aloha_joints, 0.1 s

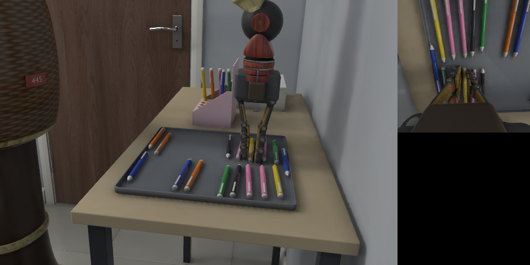R joints -9 67 6 77 0 30 86, 704 111 25, -1 0 -100, -97 -24 1, 14. Torso joints 420. Base. Camera 893 -656 347, -36 87 -34, 92 39 2
[-0.163, 1.176, 0.098, 1.339, -0.006, 0.528, 1.495, 0.10, 0.420, 0.000, 0.000, 0.000]

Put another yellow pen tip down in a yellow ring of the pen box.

[-0.163, 1.175, 0.098, 1.340, -0.005, 0.528, 1.496, 0.01, 0.420, 0.000, 0.000, 0.000]
